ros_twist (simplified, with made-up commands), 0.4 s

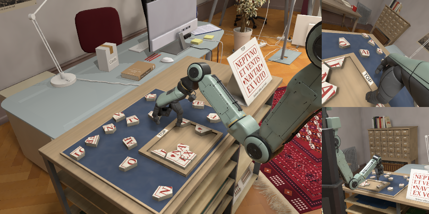R 561 -229 79, 0 1 -100, 100 6 0, 44, tips 19 12 149, 20 99 150, 8 52 88, -13 48 79. Base. Camera 276 681 777, 27 -79 -55, -96 -29 -5

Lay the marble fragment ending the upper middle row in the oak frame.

twist: {linear: {x: 0.190, y: -0.214, z: -0.005}, angular: {x: -0.01, y: 0.01, z: -0.37}}
gripper: {position: 0.044}
thumb: {thumb_x: 0.000, thumb_y: 0.000, thumb_z: 0.000}
index: {index_x: 0.000, index_y: 0.000, index_z: 0.000}
middle: {middle_x: 0.000, middle_y: 0.000, middle_z: 0.002}
ring: {ring_x: 0.000, ring_y: 0.000, ring_z: 0.000}
cmd_vel: {linear: {x: 0.000, y: 0.000}, angular: {z: 0.000}}
